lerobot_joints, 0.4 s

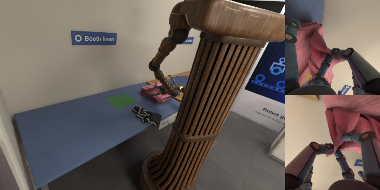R joints 79 21 -105 69 -5 23 -32, 746 -156 987, 88 47 -8, -35 76 55, 1, tips 0 -8 177, 51 0 179, 2 13 179, -115 0 177. L joints 1 49 -129 69 -10 -105 16, 653 26 988, 92 36 -16, -23 81 53, 0, tips 0 9 179, 116 0 177, -3 -10 178, -116 0 177. Torso joints 667. Base. Camera -797 789 1703, 82 -34 -47, -31 -94 14
{"right_j1.pos": 78.5, "right_j2.pos": 21.1, "right_j3.pos": -105.2, "right_j4.pos": 68.8, "right_j5.pos": -5.0, "right_j6.pos": 22.9, "right_j7.pos": -31.8, "right_grip.pos": 1, "right_thumb_x.pos": 0.0, "right_thumb_y.pos": -8.0, "right_thumb_z.pos": 176.8, "right_index_x.pos": 50.5, "right_index_y.pos": 0.0, "right_index_z.pos": 179.2, "right_middle_x.pos": 2.1, "right_middle_y.pos": 13.1, "right_middle_z.pos": 178.7, "right_ring_x.pos": -115.3, "right_ring_y.pos": 0.0, "right_ring_z.pos": 176.9, "left_j1.pos": 1.3, "left_j2.pos": 48.7, "left_j3.pos": -128.6, "left_j4.pos": 69.4, "left_j5.pos": -10.5, "left_j6.pos": -105.1, "left_j7.pos": 15.6, "left_grip.pos": 0, "left_thumb_x.pos": 0.0, "left_thumb_y.pos": 8.7, "left_thumb_z.pos": 179.1, "left_index_x.pos": 115.8, "left_index_y.pos": 0.0, "left_index_z.pos": 177.1, "left_middle_x.pos": -2.9, "left_middle_y.pos": -10.4, "left_middle_z.pos": 177.7, "left_ring_x.pos": -116.1, "left_ring_y.pos": 0.0, "left_ring_z.pos": 177.0, "t1.pos": 667.0, "forward.pos": 0.0, "left.pos": 0.0, "turn_left.pos": 0.0}

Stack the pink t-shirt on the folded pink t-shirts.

{"right_j1.pos": 82.7, "right_j2.pos": 18.9, "right_j3.pos": -106.9, "right_j4.pos": 63.7, "right_j5.pos": -5.4, "right_j6.pos": 32.5, "right_j7.pos": -34.4, "right_grip.pos": 0, "right_thumb_x.pos": 0.0, "right_thumb_y.pos": 2.9, "right_thumb_z.pos": 170.0, "right_index_x.pos": 50.3, "right_index_y.pos": 0.0, "right_index_z.pos": 179.2, "right_middle_x.pos": 0.1, "right_middle_y.pos": -1.4, "right_middle_z.pos": 170.1, "right_ring_x.pos": -115.8, "right_ring_y.pos": 0.0, "right_ring_z.pos": 177.1, "left_j1.pos": -2.3, "left_j2.pos": 42.7, "left_j3.pos": -125.2, "left_j4.pos": 62.4, "left_j5.pos": -16.7, "left_j6.pos": -106.8, "left_j7.pos": 15.3, "left_grip.pos": 0, "left_thumb_x.pos": 0.0, "left_thumb_y.pos": -23.3, "left_thumb_z.pos": 154.2, "left_index_x.pos": 116.2, "left_index_y.pos": 0.0, "left_index_z.pos": 176.3, "left_middle_x.pos": -0.4, "left_middle_y.pos": 32.1, "left_middle_z.pos": 141.4, "left_ring_x.pos": -115.8, "left_ring_y.pos": 0.0, "left_ring_z.pos": 177.2, "t1.pos": 667.9, "forward.pos": 0.0, "left.pos": 0.1, "turn_left.pos": 0.0}
